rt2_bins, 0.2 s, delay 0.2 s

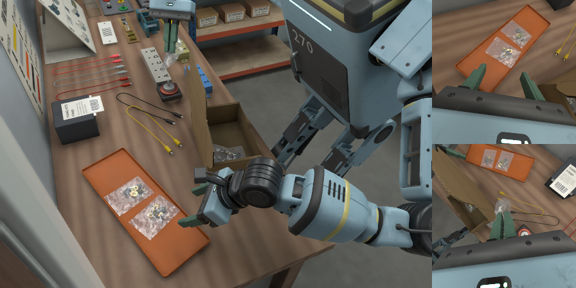R 457 -170 251, 30 44 -85, 80 -60 -3, 4. L 555 219 93, 50 -46 -73, -67 -74 1, 74. Base. Camera 684 603 729, -30 -62 -73, -91 42 2

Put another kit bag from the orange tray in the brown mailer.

0 96 145 126 110 137 135 244 147 113 109 128 126 129 84 128 128 128
